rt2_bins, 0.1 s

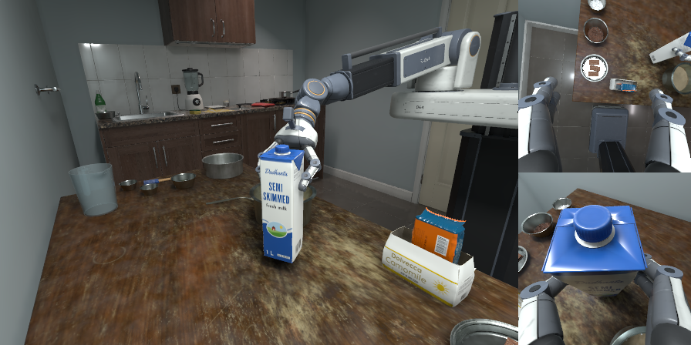R 769 -92 191, 67 40 -62, 52 -85 2, 61, tips 0 -45 145, 12 33 146, -12 33 146. L 553 277 391, 42 -12 -90, 4 -99 15, 126, tips 0 75 145, 12 -74 147, -12 -74 147. Camera 1067 316 380, -49 -81 -32, -85 53 -4

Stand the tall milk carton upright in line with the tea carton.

0 115 134 128 128 128 142 161 128 128 128 128 128 128 128 128 128 128 128 128 128 128 128 0 128 128 128 128 128 128 128 128 128
